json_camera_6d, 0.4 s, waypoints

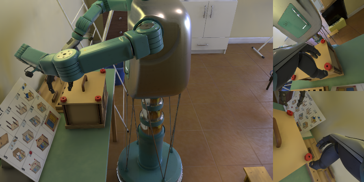R -368 -163 1314, 0 82 57, -85 31 -43, 60, tips 15 10 124, 24 84 125, 7 85 125. L -356 -8 1092, 1 82 57, -93 22 -29, 60, tips 15 -9 124, 24 -84 125, 6 -84 125. Base. Camera 1597, -1 -82 -57
{"right": {"position": [-0.368, -0.163, 1.314], "rotation": [0.530, 0.483, -0.697, -0.848, 0.305, -0.434], "gripper": 0.060, "thumb": [0.015, 0.010, 0.124], "index": [0.024, 0.084, 0.125], "middle": [0.007, 0.085, 0.125]}, "left": {"position": [-0.356, -0.008, 1.092], "rotation": [0.363, 0.531, -0.765, -0.932, 0.216, -0.292], "gripper": 0.060, "thumb": [0.015, -0.009, 0.124], "index": [0.024, -0.084, 0.125], "middle": [0.006, -0.084, 0.125]}, "base": [0.000, 0.000, 0.000]}

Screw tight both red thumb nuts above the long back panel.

{"right": {"position": [-0.368, -0.163, 1.314], "rotation": [0.531, 0.483, -0.696, -0.848, 0.306, -0.434], "gripper": 0.060, "thumb": [0.015, 0.010, 0.125], "index": [0.024, 0.084, 0.125], "middle": [0.007, 0.084, 0.125]}, "left": {"position": [-0.355, -0.008, 1.092], "rotation": [0.364, 0.531, -0.765, -0.932, 0.216, -0.293], "gripper": 0.060, "thumb": [0.015, -0.010, 0.124], "index": [0.024, -0.084, 0.125], "middle": [0.006, -0.084, 0.125]}, "base": [-0.047, 0.000, 0.000]}
